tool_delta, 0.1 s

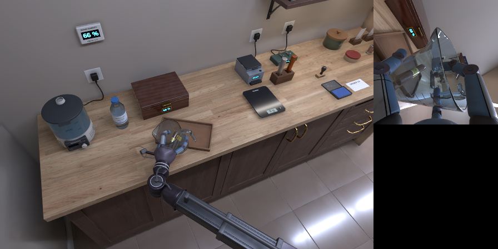R -64 864 630, 15 5 99, 66 -75 -6, 91, tips 0 -70 146, 16 9 141, -60 39 146. Camera 1934, 1 78 62, 100 -1 0

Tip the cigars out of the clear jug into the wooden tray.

R458539539496494477484t500521502i500500500m520473501
